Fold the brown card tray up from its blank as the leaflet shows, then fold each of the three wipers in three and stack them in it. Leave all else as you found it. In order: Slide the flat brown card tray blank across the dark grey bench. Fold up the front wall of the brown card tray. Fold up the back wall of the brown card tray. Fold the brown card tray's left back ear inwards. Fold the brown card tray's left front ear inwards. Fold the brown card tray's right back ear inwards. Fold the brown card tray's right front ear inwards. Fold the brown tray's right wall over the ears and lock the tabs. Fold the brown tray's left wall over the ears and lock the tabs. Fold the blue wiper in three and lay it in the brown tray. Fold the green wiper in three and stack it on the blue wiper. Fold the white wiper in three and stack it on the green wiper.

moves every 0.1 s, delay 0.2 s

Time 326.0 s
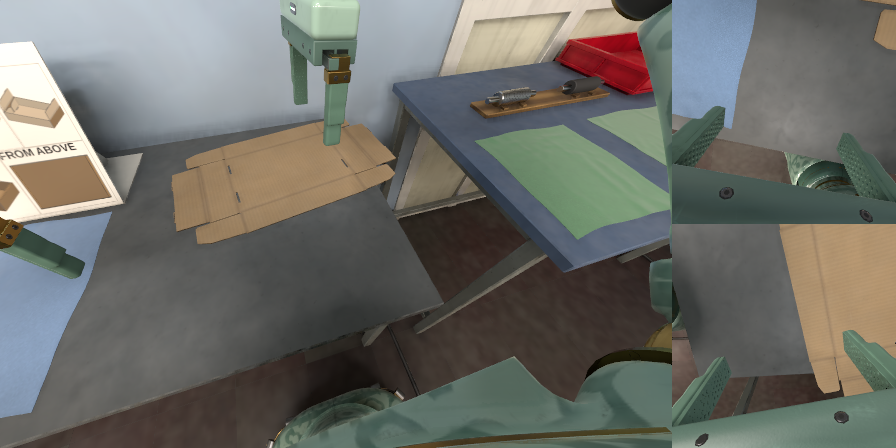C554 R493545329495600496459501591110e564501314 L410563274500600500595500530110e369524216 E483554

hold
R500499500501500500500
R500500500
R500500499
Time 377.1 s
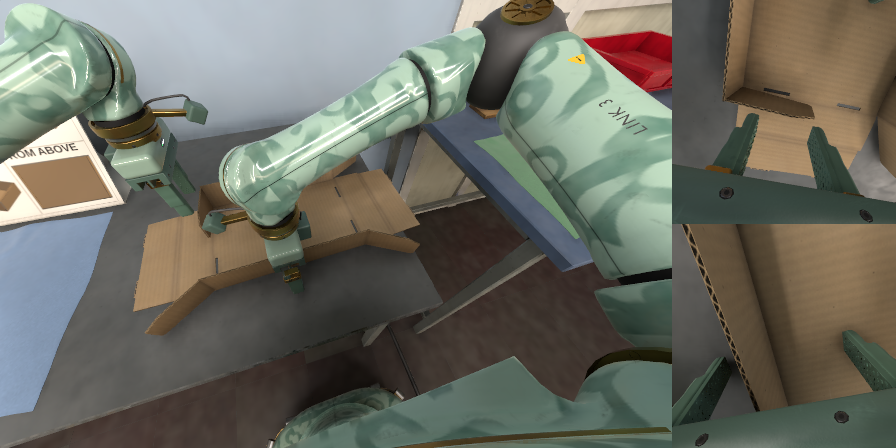C554 R480600300499600502467498594109e545523320 L433578316504600496533495406049e388540262 E483554

L497497463495500496493
L503500462495500496500
L510502463495501497494
L514503464494501497500
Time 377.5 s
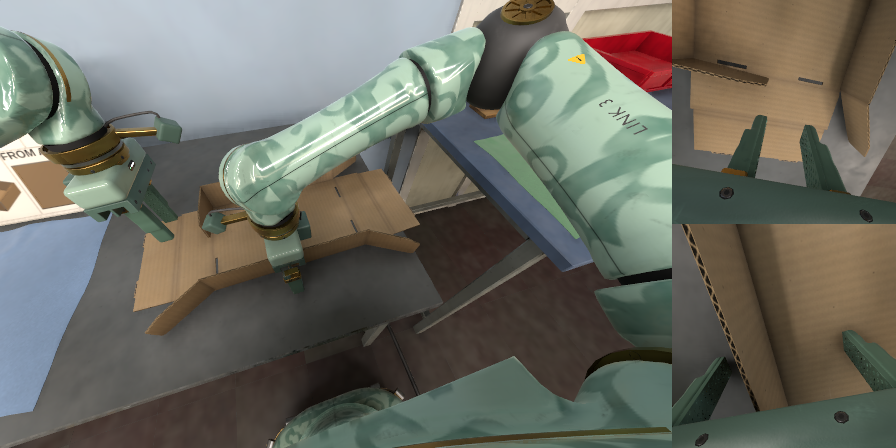C554 R480600300499600502467498594109e546523320 L432577299509599491532488406034e381540252 E483554

L515503465494500497494
L515503466495500497500
L515503467495500496495
L513503470495500497500
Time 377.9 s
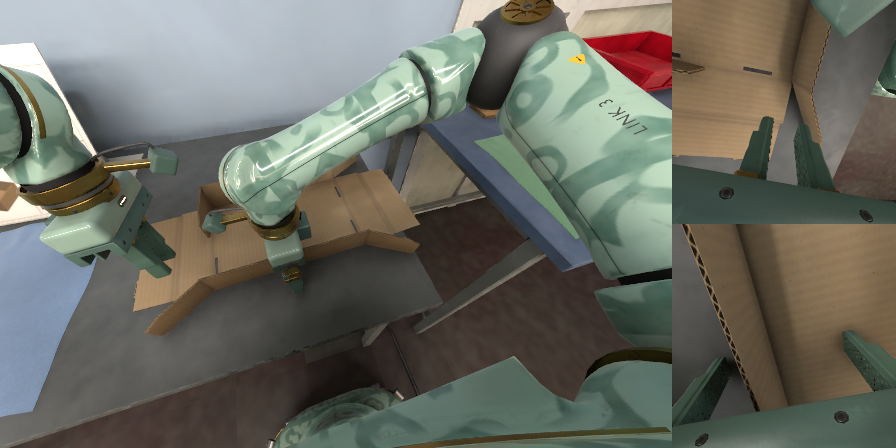C554 R480600300499600502467498594109e545523320 L439578283513598484531480407022e377539247 E483554

L512503474496501497496e498505495
L510502477496501497500e498506495
L508503481497500498500
L507509488
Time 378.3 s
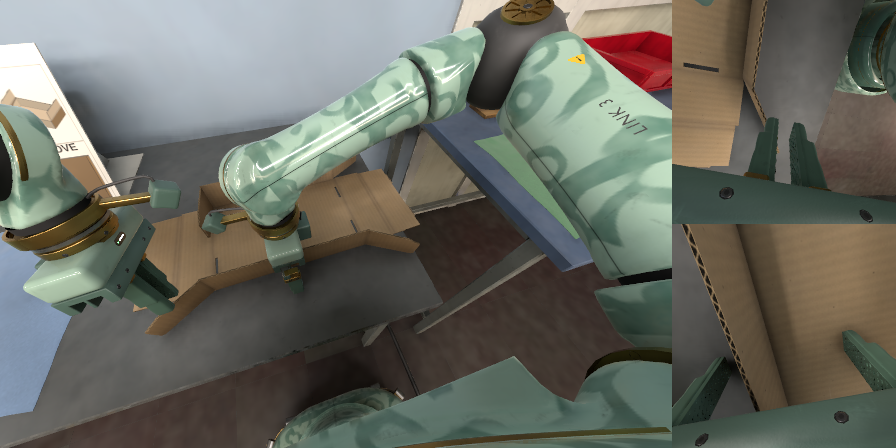C554 R480600300499600502467498594109e545523320 L444580271517596478529474408013e376541244 E483554

L505515493
L503518496
L503518496
L503517496
